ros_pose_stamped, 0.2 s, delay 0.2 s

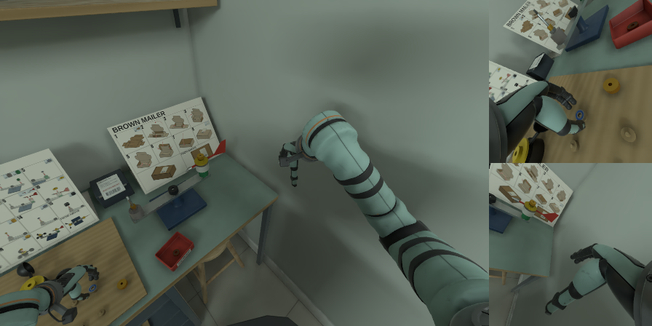R 452 -215 302, -1 0 -100, 100 -2 -1, 81, tips 13 -10 103, 18 89 104, 3 90 105. L 354 374 43, 0 0 -100, -100 8 0, 31, tips 13 -18 104, 20 -61 105, 6 -61 105. Base. Camera 100 -16 685, 72 -15 -68, -20 -98 1
right_pose: {position: {x: 0.4524, y: -0.2147, z: 0.3023}, orientation: {x: -0.716, y: -0.699, z: 0.001, w: 0.003}}
right_gripper: {position: 0.0806}
right_thumb: {thumb_x: 0.0127, thumb_y: -0.0104, thumb_z: 0.1033}
right_index: {index_x: 0.0178, index_y: 0.0890, index_z: 0.1043}
right_middle: {middle_x: 0.0034, middle_y: 0.0896, middle_z: 0.1053}
left_pose: {position: {x: 0.3538, y: 0.3743, z: 0.0428}, orientation: {x: 0.678, y: -0.735, z: -0.002, w: 0.002}}
left_gripper: {position: 0.0309}
left_thumb: {thumb_x: 0.0126, thumb_y: -0.0177, thumb_z: 0.1043}
left_index: {index_x: 0.0199, index_y: -0.0612, index_z: 0.1053}
left_middle: {middle_x: 0.0056, middle_y: -0.0611, middle_z: 0.1053}
base: {forward: 0.0000, left: 0.0000, turn_left: 0.000}

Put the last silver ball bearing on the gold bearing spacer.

right_pose: {position: {x: 0.4525, y: -0.2145, z: 0.3023}, orientation: {x: -0.716, y: -0.699, z: 0.001, w: 0.003}}
right_thumb: {thumb_x: 0.0126, thumb_y: -0.0103, thumb_z: 0.1033}
left_pose: {position: {x: 0.3540, y: 0.3746, z: 0.0268}, orientation: {x: 0.678, y: -0.735, z: -0.002, w: 0.001}}
left_gripper: {position: 0.0310}
left_thumb: {thumb_x: 0.0128, thumb_y: -0.0181, thumb_z: 0.1042}
left_index: {index_x: 0.0197, index_y: -0.0605, index_z: 0.1053}
left_middle: {middle_x: 0.0056, middle_y: -0.0612, middle_z: 0.1052}
base: {forward: 0.0001, left: 0.0001, turn_left: 0.000}
